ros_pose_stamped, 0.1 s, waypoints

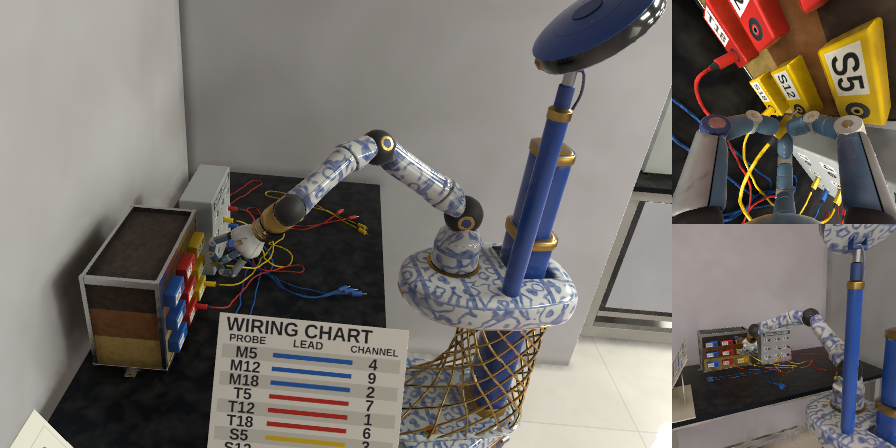R 760 139 121, 71 -14 -69, 19 -91 37, 11, tips 0 -14 132, 10 6 132, -11 8 132. Base. Camera 710 1411 990, -17 -85 -50, -99 15 7
pose: {position: {x: 0.7598, y: 0.1385, z: 0.1206}, orientation: {x: 0.906, y: 0.159, z: 0.366, w: 0.139}}
gripper: {position: 0.0108}
thumb: {thumb_x: 0.0000, thumb_y: -0.0143, thumb_z: 0.1320}
index: {index_x: 0.0105, index_y: 0.0058, index_z: 0.1319}
middle: {middle_x: -0.0114, middle_y: 0.0081, middle_z: 0.1323}
base: {forward: 0.0000, left: 0.0000, turn_left: 0.000}

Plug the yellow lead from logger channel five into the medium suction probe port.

pose: {position: {x: 0.7649, y: 0.1327, z: 0.1152}, orientation: {x: 0.909, y: 0.158, z: 0.361, w: 0.135}}
gripper: {position: 0.0066}
thumb: {thumb_x: 0.0000, thumb_y: -0.0100, thumb_z: 0.1302}
index: {index_x: 0.0100, index_y: 0.0061, index_z: 0.1316}
middle: {middle_x: -0.0093, middle_y: 0.0042, middle_z: 0.1303}
base: {forward: -0.0006, left: 0.0001, turn_left: 0.000}
